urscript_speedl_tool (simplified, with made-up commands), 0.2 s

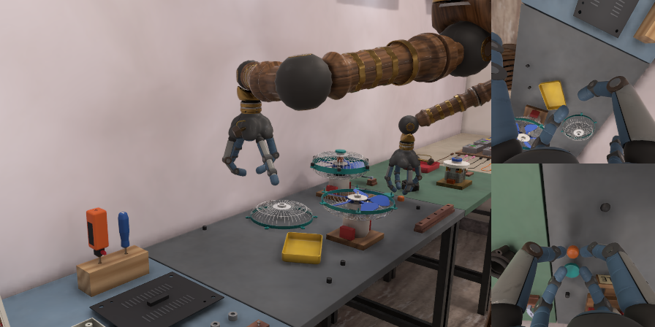R 683 595 1987, 0 100 7, -100 1 -8, 44, tips 0 -32 179, 32 0 179, 0 32 179, -32 0 179. L 17 355 1324, 1 100 0, -91 1 -42, 31, tips 0 25 163, 146 0 157, 0 -25 162, -144 0 160. Base. Camera 653, 0 24 97, 100 0 0

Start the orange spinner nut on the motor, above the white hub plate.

right: speedl(in_tool([-0.001, 0.001, 0.078, 0.00, 0.00, 0.00]), a=5)
right: rq_move(197)
right: set_thumb([0.000, 0.000, 0.000])
right: set_index([0.000, 0.000, 0.000])
right: set_middle([0.000, 0.000, 0.000])
right: set_ring([0.000, 0.000, 0.000])
left: speedl(in_tool([0.000, 0.000, 0.000, 0.00, 0.00, 0.00]), a=5)
left: rq_move(195)
left: set_thumb([0.000, 0.015, 0.000])
left: set_index([0.000, 0.000, 0.000])
left: set_middle([0.000, -0.015, 0.000])
left: set_ring([0.000, 0.000, 0.000])
set_base([0.000, 0.000, 0.00])
